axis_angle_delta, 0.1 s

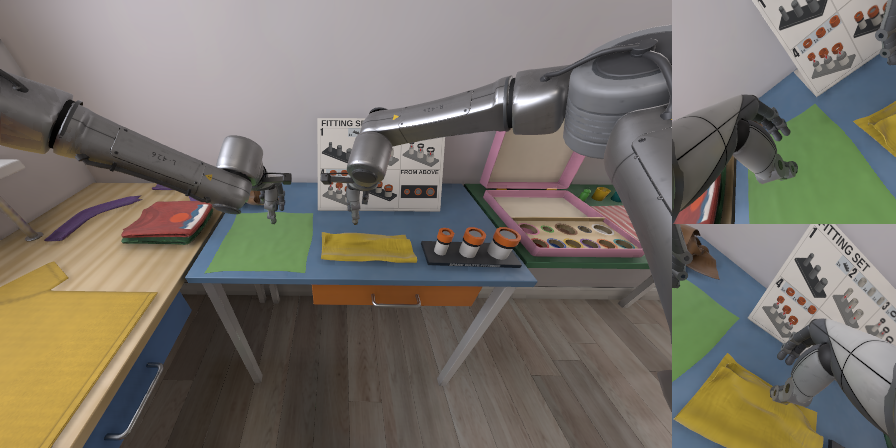R 705 -50 851, 0 0 -100, 100 -1 0, 44, tips 14 21 134, 26 80 136, 7 81 136, -11 43 72. L 707 168 850, 0 -1 -100, -100 1 0, 43, tips 14 -21 134, 25 -81 135, 7 -81 135, -11 -44 71. Base. Head 0 38. Camera 142 0 1255, 78 0 -62, 0 -100 0

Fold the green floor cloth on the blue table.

right position: -0.1 4.8 -0.6; rotation: -0.09 0.12 0.99 0.5; thumb: 0.0 0.0 0.0; index: 0.0 0.0 0.0; middle: 0.0 -0.1 0.0; ring: 0.0 0.0 0.0
left position: -0.3 4.8 -0.6; rotation: -0.13 0.34 0.93 0.4; gripper: 4.3; thumb: -0.1 0.0 0.0; index: 0.0 0.0 0.0; middle: 0.0 0.0 0.0; ring: 0.0 0.1 0.0
base: 0.0 0.0 0.0
